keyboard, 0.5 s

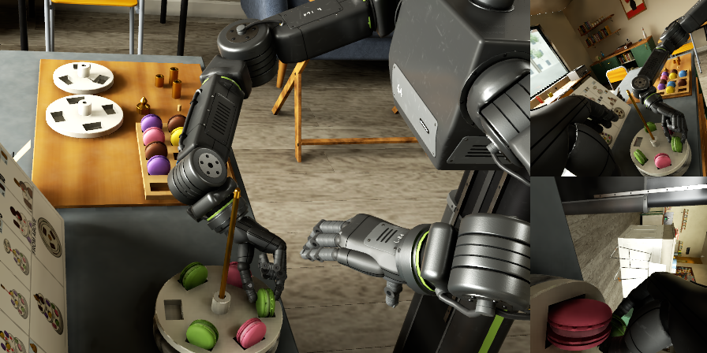R 106 740 762, 15 71 -69, 98 -1 21, 13, tips 12 22 105, 12 57 106, 5 37 59, -8 34 52, -18 33 47. L 174 506 574, -4 93 36, 78 25 -57, 81, tips 13 10 103, 18 -89 104, 3 -90 105, -11 -90 102, -24 -88 86. Base. Camera 804, 8 57 82, 99 -14 0

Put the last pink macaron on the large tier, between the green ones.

R> a14 r31 w25 i2 e8 l1 z16 thumb 0 -12 -1 index 0 11 -1 middle 0 0 2 ring 0 0 2 little 0 0 1
